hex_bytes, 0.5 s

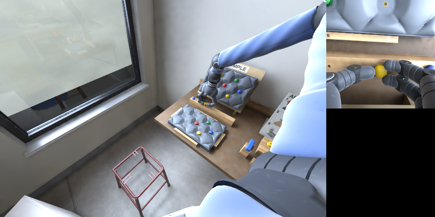R 320 706 758, -3 100 3, -72 -4 69, 13, tips 0 -22 158, 15 15 161, -15 14 161. Base. Head -25 44. Camera 765, 0 70 71, 100 0 0

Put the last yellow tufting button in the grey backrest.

A9E82066A800800800FF98007F97F48007E97F48007F27F7800800800800800
